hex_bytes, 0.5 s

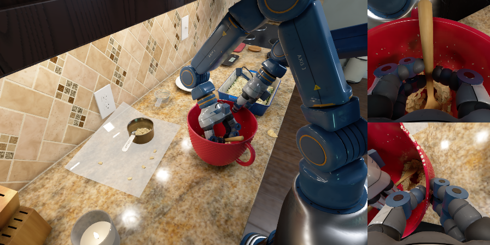R 195 433 582, -51 86 -7, 54 38 75, 1, tips 0 -13 116, 15 10 120, -15 12 120. L 134 464 455, 45 70 -56, -82 7 -57, 8, tips 0 16 107, 15 -15 109, -15 -15 109. Camera 1491, 1 66 75, 100 -1 0

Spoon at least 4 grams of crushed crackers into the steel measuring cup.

800800800800800800FFF8008008008008008008008008008797698206348597FCF72800800800800800800800800800
